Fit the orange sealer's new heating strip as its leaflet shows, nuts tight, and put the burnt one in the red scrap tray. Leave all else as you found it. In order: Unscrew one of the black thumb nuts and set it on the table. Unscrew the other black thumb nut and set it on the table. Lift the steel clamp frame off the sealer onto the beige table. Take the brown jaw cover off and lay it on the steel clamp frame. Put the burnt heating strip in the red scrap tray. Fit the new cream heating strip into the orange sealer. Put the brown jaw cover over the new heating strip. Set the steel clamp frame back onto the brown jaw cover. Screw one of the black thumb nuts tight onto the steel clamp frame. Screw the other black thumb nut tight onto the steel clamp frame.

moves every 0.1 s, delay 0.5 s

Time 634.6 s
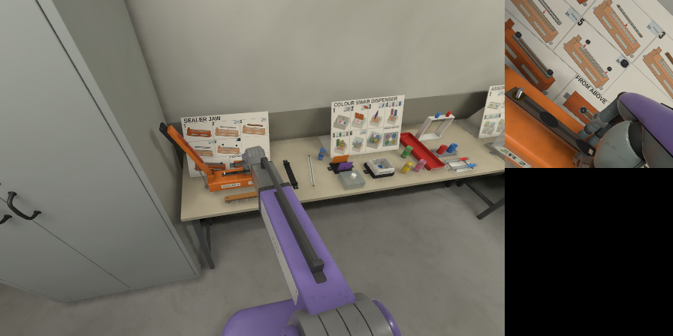C547 R493694429500600500483500598014t515533622i524562623m506562623r491531579l482532570e508639378 E490547

R501497500t502520492i498489497m499488495r500499496l501499496
R501492500r500499496l501500496
R501489499r500499496l501499496
R501487499r500499496l501500496
R501487499r500499496l501500496
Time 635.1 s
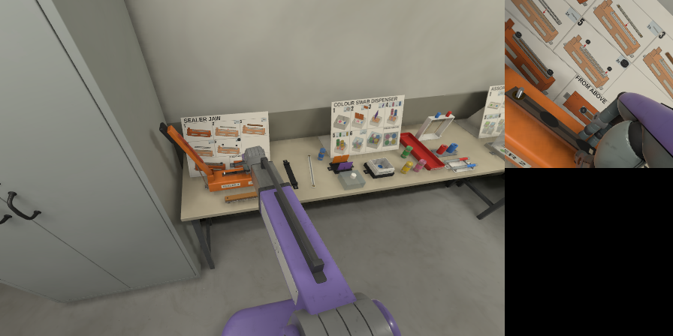C547 R493694429500600500482500598011t515535622i523561623m506561623r491531576l483532567e508639378 E490547

R501486499
R501488499r500499496l500500498
R501492500r500500496l500500498
hold
Rr500500496
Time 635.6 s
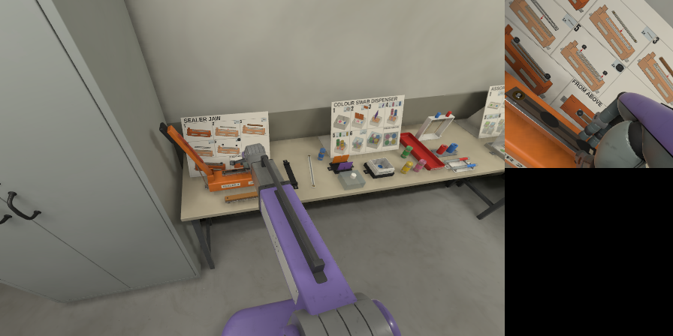C547 R493690429500600500482500598011t515535622i523561622m506561623r492529571l484531561e508636378 E490547

hold
R501498498
R504490493
R509482488
R523479488
R537482491
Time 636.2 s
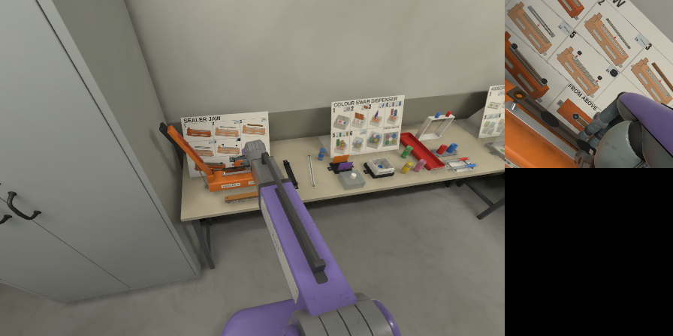C547 R493686429500600500483500598011t515535622i523561622m506560623r492528566l484531557e508633378 E490547

R550485495
R557487496
R560487497
R561488497
R561487497
